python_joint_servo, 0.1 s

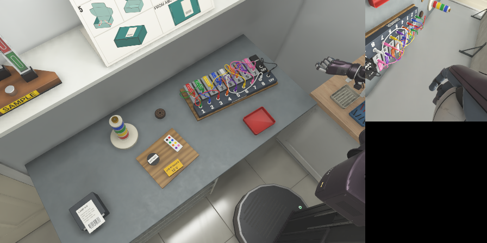R joints 52 126 -76 131 -54 -11 76, 364 -461 303, 72 -59 -37, 63 77 0, 35, tips 13 7 93, 12 72 94, 6 37 62, -8 34 55, -19 34 49. Torso joints 793. Base. Camera 368 487 1261, 28 -32 -91, -77 -63 -2
arm.servo_j([0.911, 2.206, -1.328, 2.279, -0.949, -0.197, 1.322])
arm.gripper.move(0.035)
arm.move_thumb(0.013, 0.007, 0.093)
arm.move_index(0.012, 0.072, 0.094)
arm.move_middle(0.006, 0.037, 0.062)
arm.move_ring(-0.008, 0.034, 0.055)
arm.move_little(-0.019, 0.034, 0.049)
torso.move(0.793)
base.move(0.000, 0.000, 0.000)

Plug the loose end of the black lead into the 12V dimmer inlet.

arm.servo_j([0.934, 2.216, -1.340, 2.280, -0.956, -0.178, 1.327])
arm.move_thumb(0.013, 0.006, 0.093)
arm.move_middle(0.006, 0.037, 0.063)
arm.move_little(-0.018, 0.034, 0.049)
